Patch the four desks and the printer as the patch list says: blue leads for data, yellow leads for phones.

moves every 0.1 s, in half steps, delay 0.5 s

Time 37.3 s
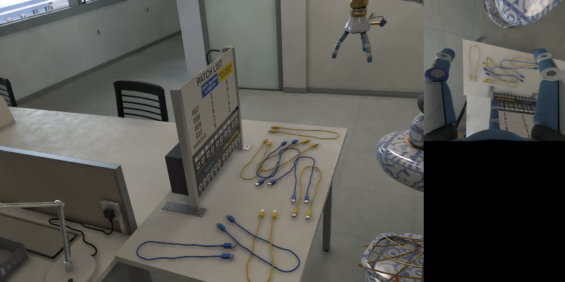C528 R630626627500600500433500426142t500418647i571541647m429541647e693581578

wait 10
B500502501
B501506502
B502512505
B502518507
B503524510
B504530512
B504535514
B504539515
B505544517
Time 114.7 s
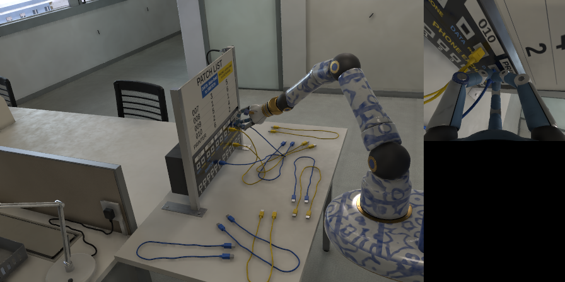C528 R508691634421547540518455588003t500489645i501501640m489510646e598614558

R496502499t500499500i501500500m499500500
R501502498t500499500i502501500m499500500
R510502495t500499500m498500500
R519500493500498500500t500498499i503502500
R523502492500496500500m498500499
R521504492498496499500m499500499
R512506495498496499500t500499501i506503503m499499500
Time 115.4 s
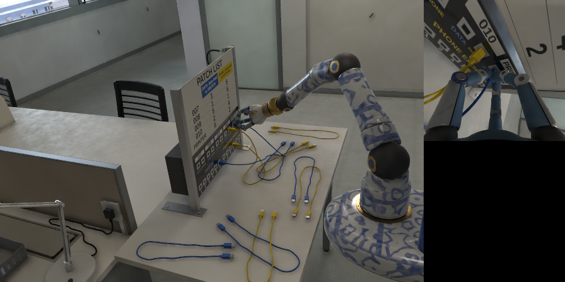C528 R508692634421547540518455588005t500487645i501501640m488512647e598614558

R504504499501496498500t500498502i508504505m498498501
Rt500497502i509505505m498498500
R500500500500498500500i507504504
Ri505503502
R500500500
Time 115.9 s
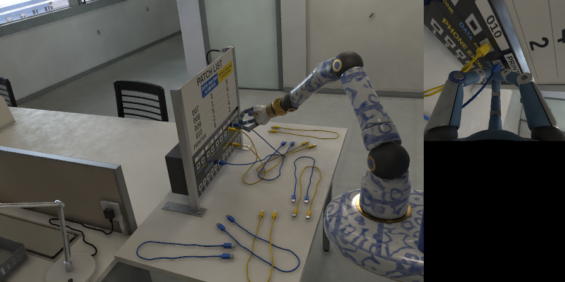C528 R512692632420547538516456588010t500485644i504503640m486512646e600613557

Rt500503500i499499501m501498500
Rt500505500i497498500m503497500
hold
Rt500505500i496498500m504498500
Ri496498500m504498500
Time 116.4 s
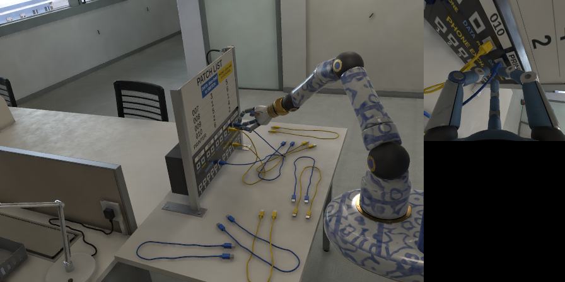C528 R513693632420547536514455588020t500482646i514508646m484510646e601613557

Rm504498500
Rt500504498i495497497m505497497
Rt500501500i499499500m501499500
Rt500503499i497498499m504498499
Rt500506497i494496497m508495496
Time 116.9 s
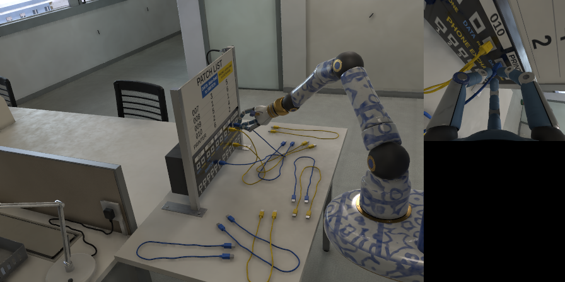C528 R513693632420547536514455588012t500487647i512507646m487507646e601613557

Rt500509495i489494494m512493493
Rt500507497i493496496m509494495
R498500501t500504499i497498499m504497498
R495500503t500503499i498499499
R491500503m504498498
R488500505
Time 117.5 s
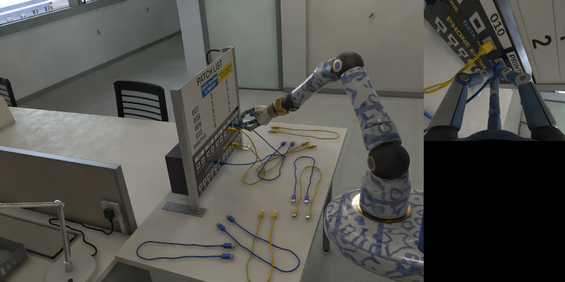C528 R513693632420547536514455588004t500490646i507504645m491506646e601613557

R486500504t500503499i499500500m503498499
R486500504t500502499i500500501
R486500504i501501501m502499499
R484500504t500502499
R484500504i501501500m502499499
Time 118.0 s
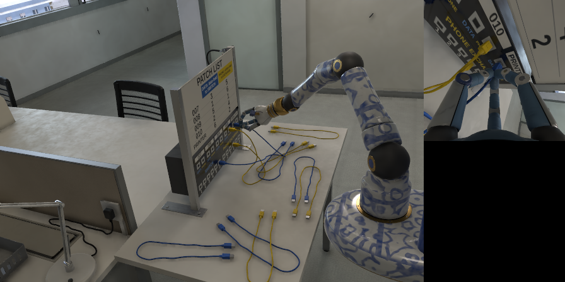C528 R512693633420547536514455588003t500490646i506504645m490505646e600613558

hold
Rt500503499i499499499m505498498
Rt500505498i497498498m507497497
Ri496497498m508496497
Rt500506498
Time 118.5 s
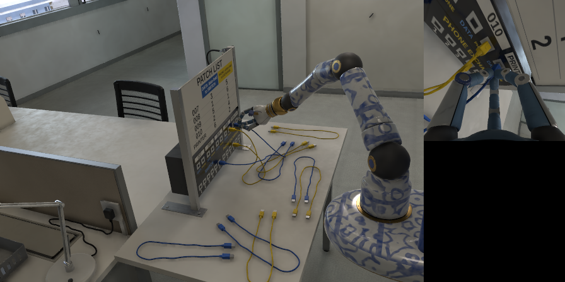C528 R511693633420548536514455588005t500489646i506504645m489506646e599614558

R484500504
R482500505i498499499
R480500504t500505498m507497497
Rt500504499i500499500m506498498
R479500506t500503499i501500500m505498498
Ri501501501m504498499
Rt500503499i501501501m504499499
Rt500503499
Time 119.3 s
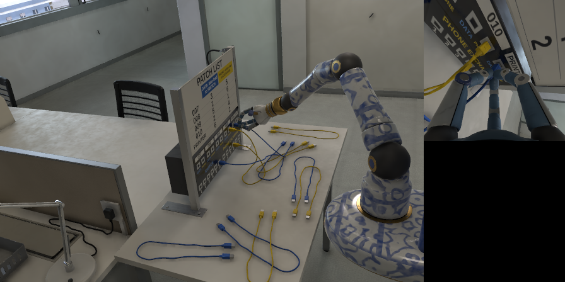C528 R511693633420548536514455588004t500489646i505503645m489506647e599614558

hold
hold
R481502507
R479502506
R477500508
hold
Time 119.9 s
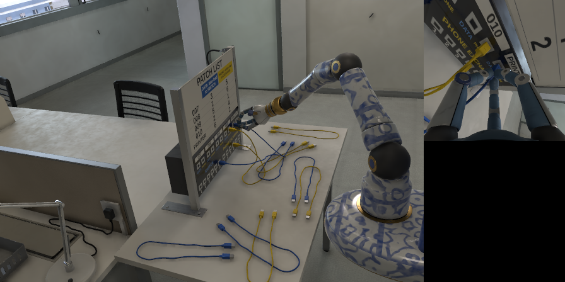C528 R511693633420548536513456589005t500489646i506504645m488506647e599614558

Ri500499499m505498498
hold
R484504506
Rt500503499i498499499m506497497
Rm505497498
R489504503t500501500i499500500m502499500
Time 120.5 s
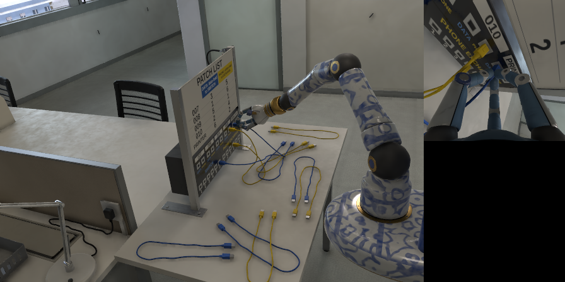C528 R510692634420548536513455589005t500490646i507504646m488507647e598614558

R494504500t500499500i501500500m499500500
R498502499t500498500i502501500m499500500
R500502500t500497500i502501500m498501500
R502502499t500496501i503501500m497501500
R506500495t500493500i506503500m494503500
R514496494t500489501i511506501m490505500
R524492489499500498500t500490500i511506501m492504500
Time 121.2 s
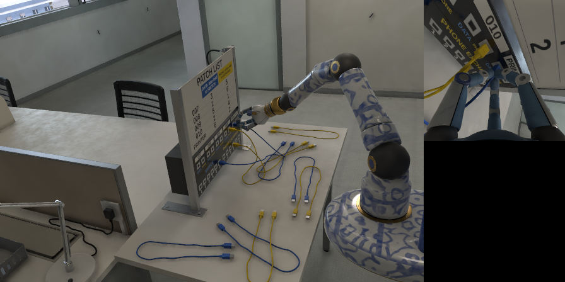C528 R510693633420547536513455588006t500490645i507505645m488507647e599614558

R541484481m495503500
R561478472499502498500t500497500
R581476468497504495500
R592476465497512495500
R587490474499530502500i501501500
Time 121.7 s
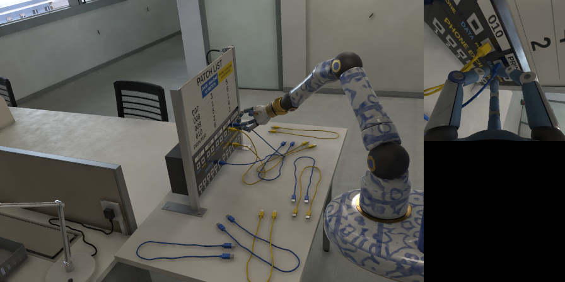C528 R512692632420547536514455588024t500480646i515509646m481511647e600613557

R577510486501548504500
R563524498501560504500
R555528506503564503500
R552528509502566501500
R551528511501568498500
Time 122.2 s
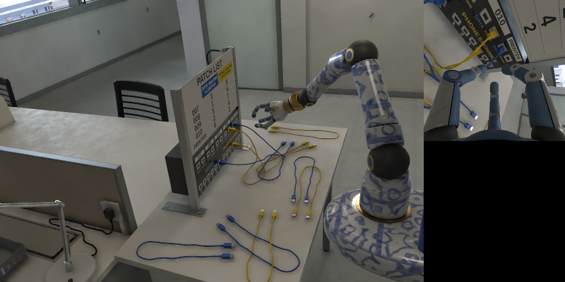C528 R532687625424550542519456588034t500475646i521512646m478513647e607602548

R551528511497568497500
R549528511494568498500
R548528512490568497500
R548526514488568498500
R546526514489568501500e432532496
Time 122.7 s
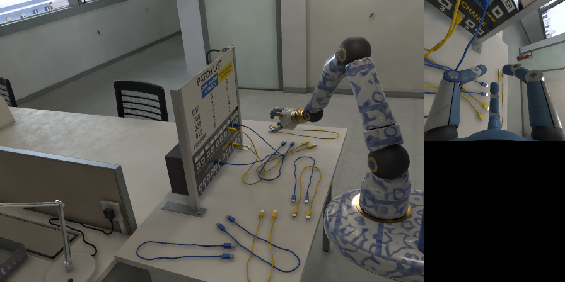C528 R549693627456546577564456563034t500475646i522513646m478513647e599596539

R543526515491568502500e445540510
R545526518491566502500
R545528518493566504500
R549528517494566505500
R549528517494564505500
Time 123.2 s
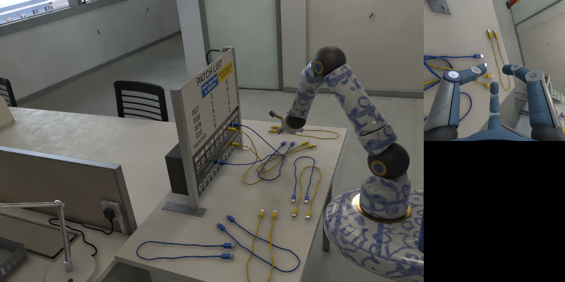C528 R565700631508553584589458518035t500475646i522513646m478513647e579600534

R546526514497560503500
R540522512497552503500
R529516509499538502500
R521512506499526502500
R511506503500514500500
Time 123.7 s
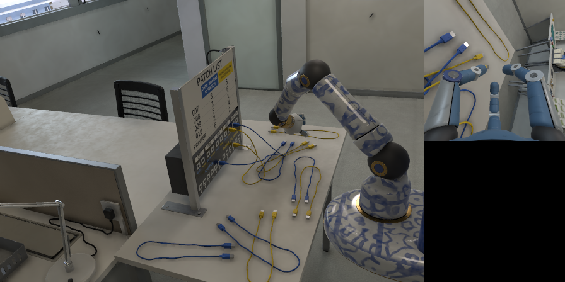C528 R579708635553559561585460466035t500475646i522513646m478513647e570612542

hold
hold
hold
hold
R500498500
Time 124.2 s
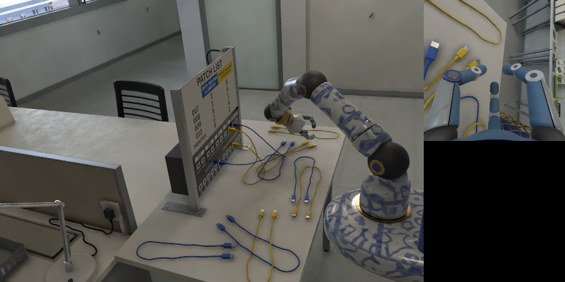C528 R588713637570562536567461437035t500475646i522513646m478513647e571625554

R500488500e500488500
R500474500e500474500
R500464500e500464500
R500464500e500464500
R500474500e500474500
Re500488500
hold
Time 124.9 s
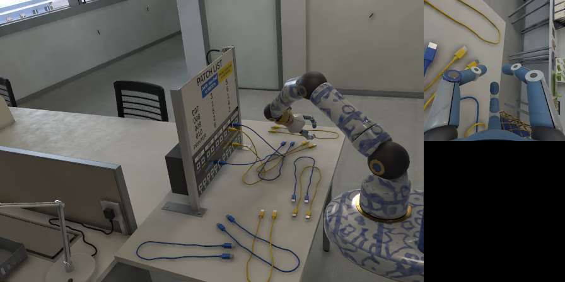C528 R588712637570561536567460437035t500475646i522513646m478513647e571625554

hold
hold
B504497500
B513491501
B524485501
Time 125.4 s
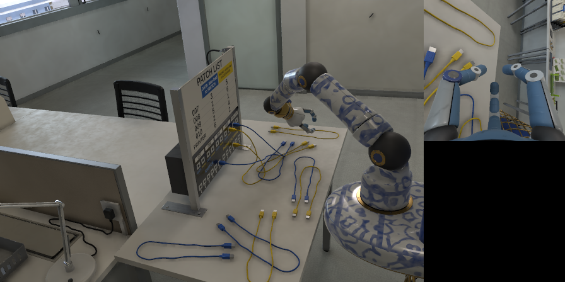C528 R588704637570561536567461437035t500475646i522513646m478513647e571617554

B530480502
B533479502
B530480502
B523485501
B513491500
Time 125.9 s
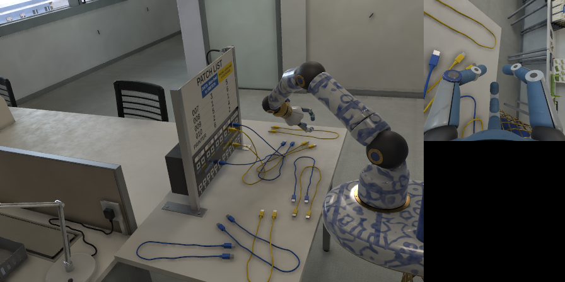C528 R586704640570561536567461437035t500475646i522513646m478513647e570617557

hold
hold
hold
hold
hold
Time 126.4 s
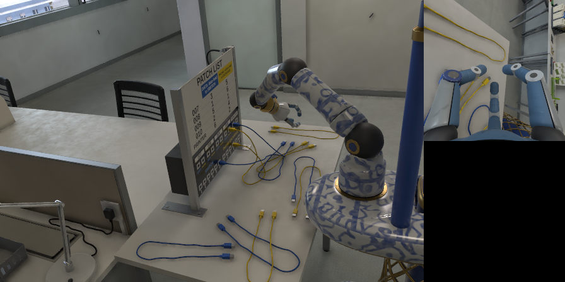C528 R575705655570561536567460437035t500475646i522513646m478513647e559617572

hold
R500514500
R500530500
R500548500
R498560499
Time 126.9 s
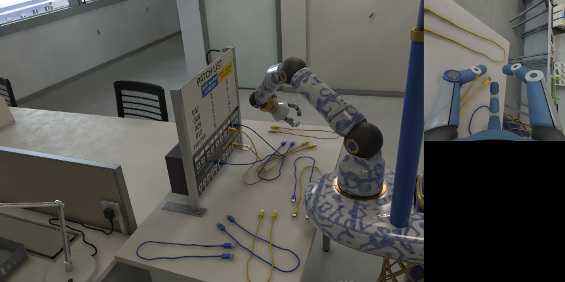C528 R575705656570561536567461437035t500475646i522513646m478513647e559617573

R498564499
R501562498
R501548498
R500532500
R500516500
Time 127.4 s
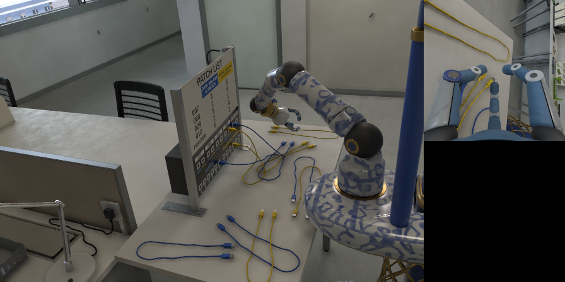C528 R575712655570561536567460437035t500475646i522513646m478513647e558621575

R500506500
hold
hold
R531512486496486507500t500501500i499499500m502499500
R558524474492474512500t500503499i496497499m505497498
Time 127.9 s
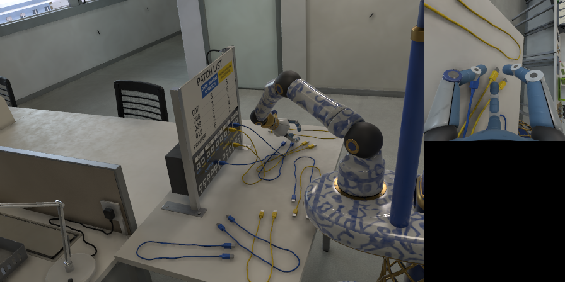C528 R575725655570561536567460437035t500475646i522513646m478513647e555631578

R549528475495480511500t500501500i499499500m502499500
R523532486t500504499i495497498m505497498
R507526496499498502500t500499501i501501501m499501501
R504516501
R502510501m495502502
Rm496501501
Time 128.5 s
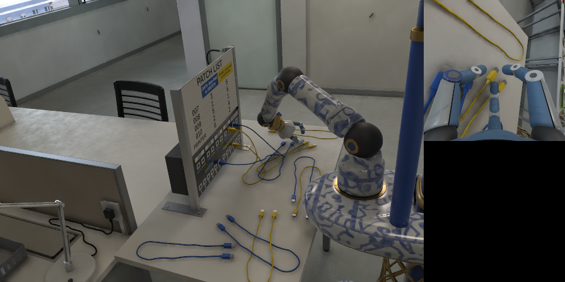C528 R581728653564565541574462445032t500476646i521512646m479512647e558625577

Rt500496502m496501501
Rt500495502m495501501
Rt500499502i497498500m499498501
Rt500505501i492495500m505495501
R502508499499500498500i494496500m504496501
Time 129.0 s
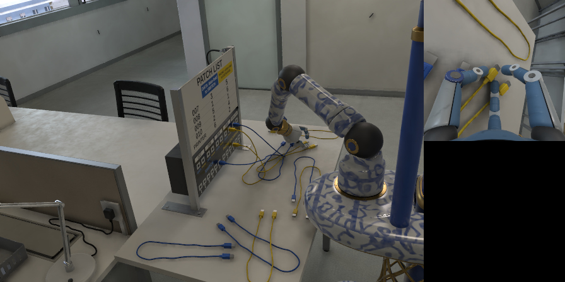C528 R584733651560567543578464448027t500479645i520512647m482511646e558625577

Rt500508497i488493494m511492495
Rt500516492i478487486m521486486
Rt500522488i473484480m528482479
Ri480489485m525482480
Ri482490487
R499506502i484491488
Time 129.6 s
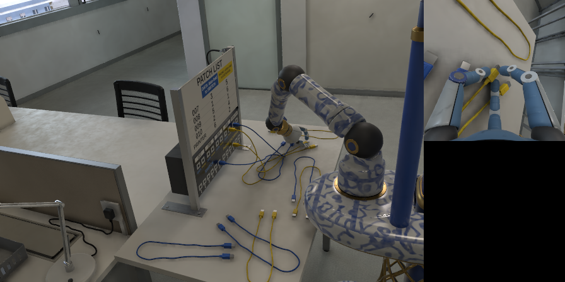C528 R584733651560567543578464449017t500485646i515509647m486510647e558626577

Ri485491490
R500508500
Ri487492491m525482480
hold
R500502500
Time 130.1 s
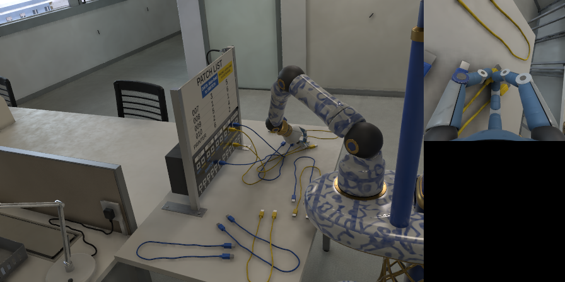C528 R585733651561567543577463449004t500488645i503502639m489510646e558626577

R500494500
R500480500
R500466500t500518489i490494494m522483483
R499458502t500514492i495497498m517486487
R500464500
R500478500
Ri495497498
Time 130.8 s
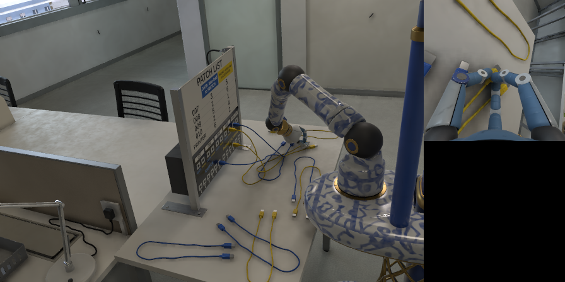C528 R585733651561567543577463449003t500487645i501501638m489510646e558626577

hold
hold
hold
hold
R498484499m517485487
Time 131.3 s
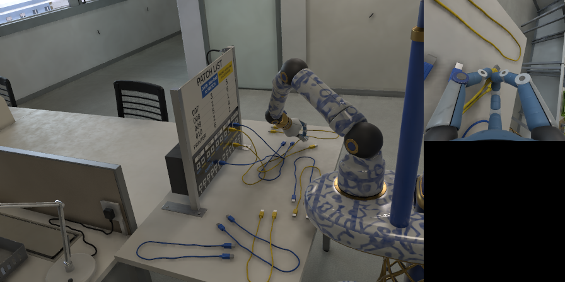C528 R584725651561567543577463449004t500487645i501501639m489510646e560619575

R493466494500498500500
R484452485500488500500
R470446474500476500500e492442452
R457454462501460498500
R446466450503446497500
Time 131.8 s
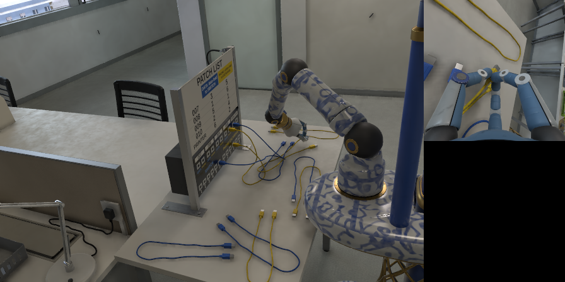C528 R584724651561567543577463449004t500487645i501501639m489510646e560619575

R443474445503440497500
R446478444501440498500i496498499m516483488e499452439
R447480447501438498500t500513493i495497497m513486490e525452459
R447482448502438499500t500515491i492496494m516485487
R444480450502438499500t500517490i490494492m518484485
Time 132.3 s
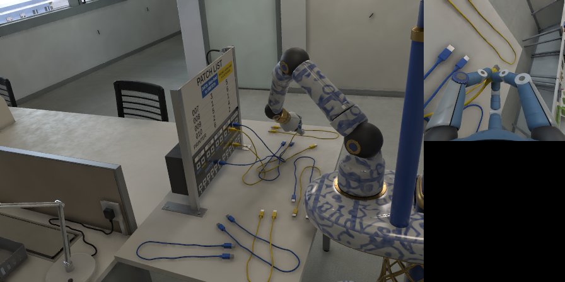C528 R576712645549566557587463468004t500487646i501501639m489510646e559607565

R444478452502436499500t500519488i488493490m520482482
R444478452502436501500
R443478454504436501500t500520489m517480483
R442476456504436501500t500515492i499498500m509483490
R444476456503436503500t500512494i504501506m509487491
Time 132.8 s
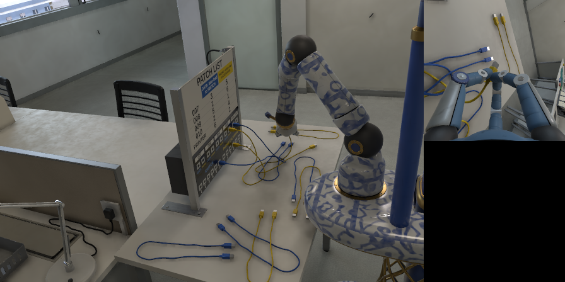C528 R560706631511564576590461519000t500488645i500500639m494510644e561593551

R446476459503436503500t500493505i521511518m488499508
R465484477501458502500t500498504i517509517m491498507
R487494494t500501504i516508516m492497506
Rt500506500i512506511m500495501
Rt500513495i504501504m509489494
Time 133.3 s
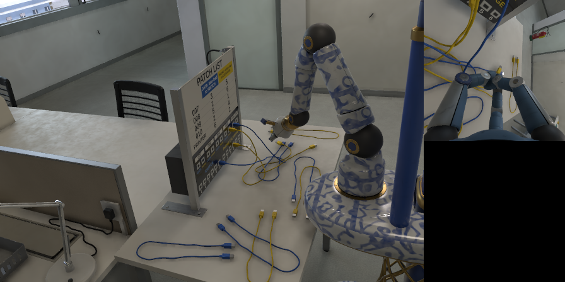C528 R544701617467563571565460565001t500495642i488494629m503506639e575585548

R500500500500500500500t500506497i510504507m503492498
Rt500507497i510504507m504492497
Rt500508496i508503506m505491496
hold
hold
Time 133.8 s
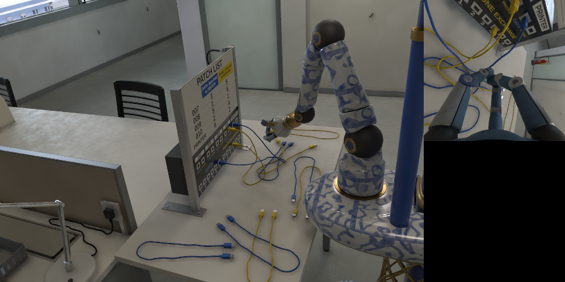C528 R537698612450562561548461579003t500491649i492497639m494509648e581583548

Ri508502506
hold
hold
Rm505491496
Rt500508497
hold
Ri509503506
Rt500507497i510503506m504491497
Rm503492497
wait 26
R504502507500510500500m505493497
R509506519500524500500t500502498i514506507m500496498
R515510532500538500500t500492498i523510507m492501498
R519512541500548500500t500485498i529514507m486504498
R523514549500556500500t500486498i527514507m486504499
R524516553500562500500m489502500
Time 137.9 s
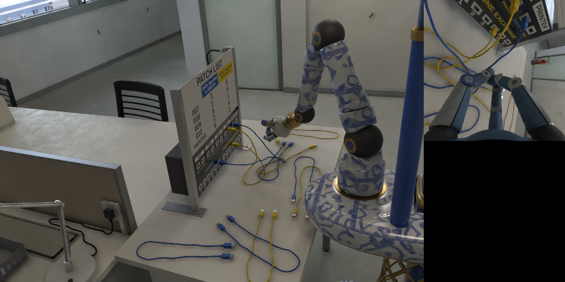C528 R537698612450562561548461579003t500491649i492498639m495510648e581583548

R525518556500566500500
R525518556501566498500i502501500
R524518557501568498500
R522522559502564501500e431560515
R517538549502552501500
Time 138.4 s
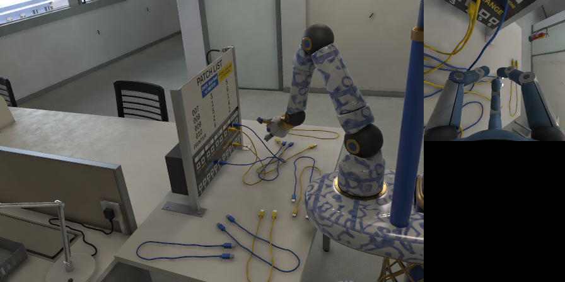C528 R542701622474562574572461557024t500479647i516509646m484512646e572587548

R518552539500538500500
R510554522500520500500
R505544510
R503524503
R502508501500500500500
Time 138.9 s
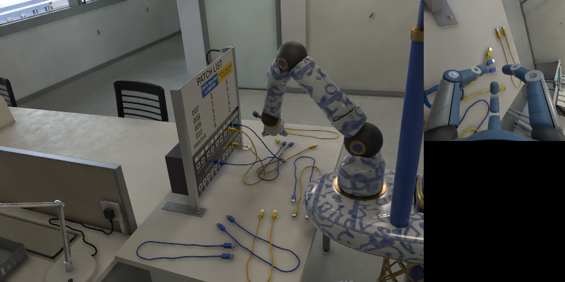C528 R551706637521562576592461506034t500475647i521512646m478513647e552599549

hold
hold
R503496503500488500500
R508494507500476500500
R516492509501462498500
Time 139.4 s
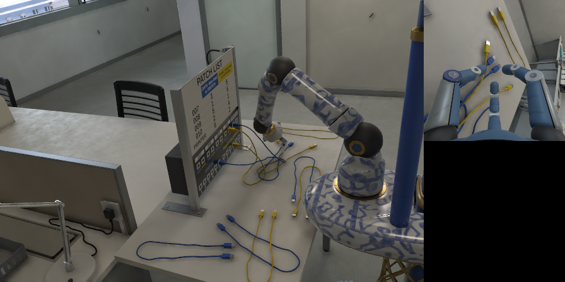C528 R554718643535562571591461490034t500475647i521512646m478513647e546611557

R522492511501452498500
R523492513500442500500
R522490517500434500500
R522488517499432502500
R522488517499430502500
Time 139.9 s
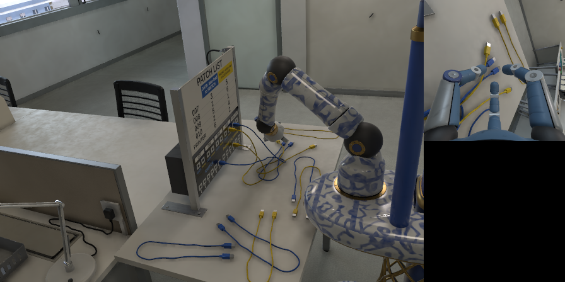C528 R554717644528562573592461497034t500475647i521512646m478513647e546610556

R523488520499430502500
R522494523502432501500
R514520523502446501500
R503548524499462502500
R496554522499478502500
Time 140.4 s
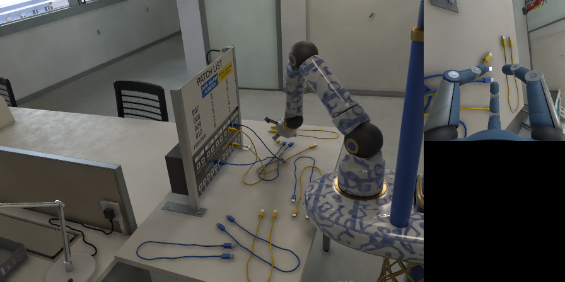C528 R559715648483562577577460549034t500475647i521512646m478513647e577601570

R494544513
R494522505
R498506501
hold
hold
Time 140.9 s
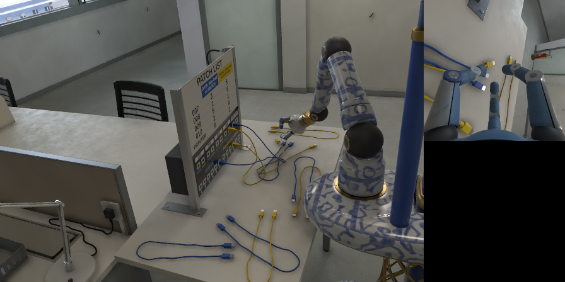C528 R561719652451562561548461578034t500475647i521512646m478513647e598607579

hold
R483512535500508500500m501499500
R470526564500516500500t500504499i495497498m505497498
R474534553500512500500t500501500i499499500m501499500
R488532526t500504499i495497499m505497498
R497524510t500499501i501501501m499501501
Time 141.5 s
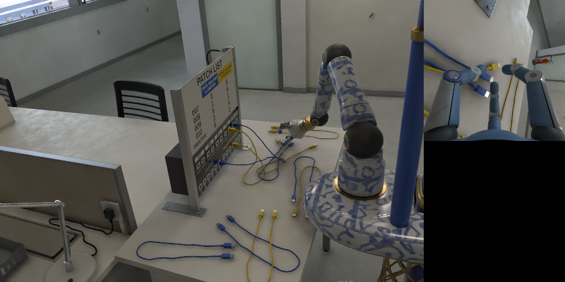C528 R560725654448561559545461580034t500475647i521512646m478513647e599613583

R497518503501502498500
hold
hold
R500506500500500500500t500495501m497500500
Rt500494501
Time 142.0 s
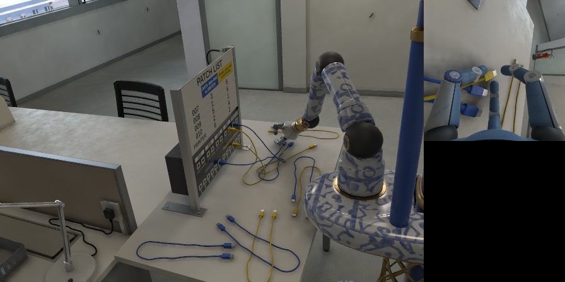C528 R555732664453562563551461577029t500477646i519511646m481511646e594621587

Rt500494502
Rt500498502i498499500m500499501
R502508499t500505502i493496500m505496501
R506510500t500509502i490494500m508494501
R506512500t500502500i495497498m504496498
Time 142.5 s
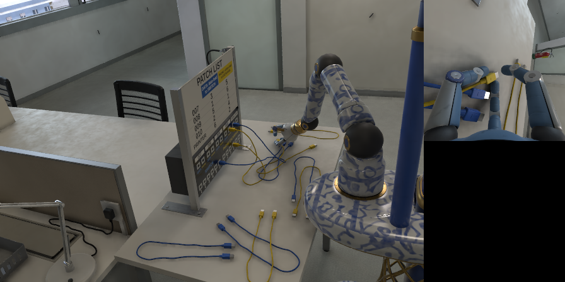C528 R555733664453561564551460576027t500480645i520512646m482512646e593623588

Rt500507495i487492491m513490491
R502510501t500514490i480488484m522483482
Rt500516490i480488484m524482481
Rt500517491i484491489m523481482
R501508498
